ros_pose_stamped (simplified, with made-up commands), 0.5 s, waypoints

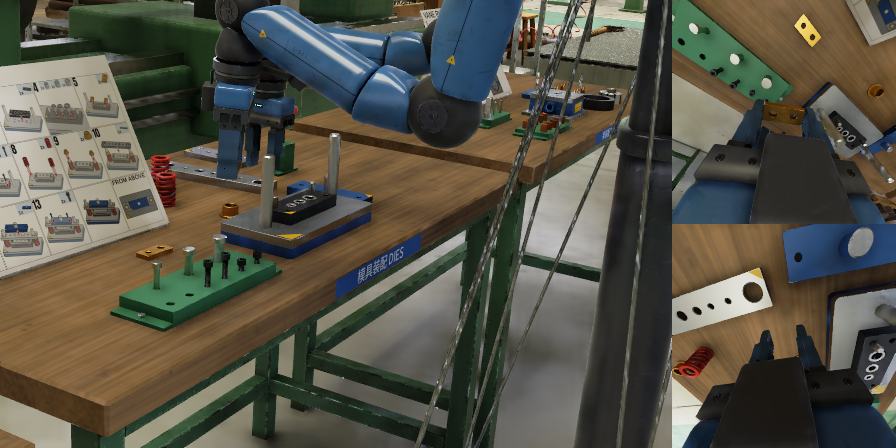R 567 -183 74, 2 0 -100, -99 17 -2, 35. L 469 172 162, 6 -3 -100, 33 -94 5, 56. Base. Camera -127 1456 529, 30 -90 -30, -94 -33 7
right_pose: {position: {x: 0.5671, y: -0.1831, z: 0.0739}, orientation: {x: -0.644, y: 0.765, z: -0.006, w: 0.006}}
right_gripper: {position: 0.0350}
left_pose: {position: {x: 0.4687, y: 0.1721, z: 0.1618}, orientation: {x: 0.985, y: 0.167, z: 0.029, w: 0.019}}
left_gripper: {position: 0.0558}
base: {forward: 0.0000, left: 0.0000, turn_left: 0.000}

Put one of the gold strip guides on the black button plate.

right_pose: {position: {x: 0.5671, y: -0.1833, z: 0.0736}, orientation: {x: -0.644, y: 0.765, z: -0.006, w: 0.006}}
left_pose: {position: {x: 0.4637, y: 0.0854, z: 0.1827}, orientation: {x: 0.965, y: -0.260, z: 0.039, w: 0.019}}
left_gripper: {position: 0.0457}
